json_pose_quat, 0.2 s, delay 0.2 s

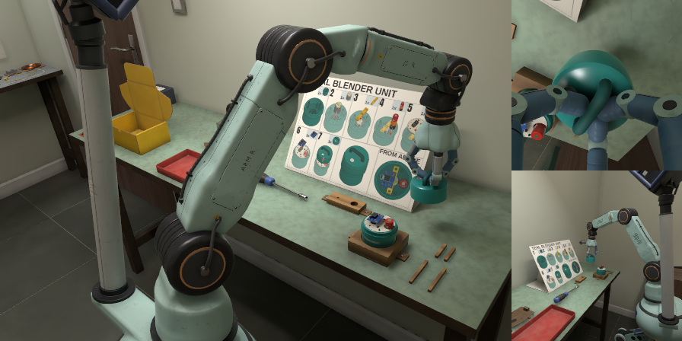R 490 -205 137, -2 0 -100, 0 -100 0, 5, tips 0 -16 132, 6 4 132, -6 4 132. Base. Camera -364 -526 687, 60 63 -50, 68 -73 -10
{"arm": {"position": [0.490, -0.205, 0.137], "rotation": [0.001, 1.000, 0.001, -0.008], "gripper": 0.005, "thumb": [0.000, -0.016, 0.132], "index": [0.006, 0.004, 0.132], "middle": [-0.006, 0.004, 0.132]}, "base": [0.000, 0.000, 0.000]}

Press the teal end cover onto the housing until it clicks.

{"arm": {"position": [0.451, -0.189, 0.161], "rotation": [-0.002, 0.970, 0.243, -0.011], "gripper": 0.000, "thumb": [0.000, -0.010, 0.129], "index": [-0.001, 0.000, 0.126], "middle": [0.001, -0.001, 0.126]}}
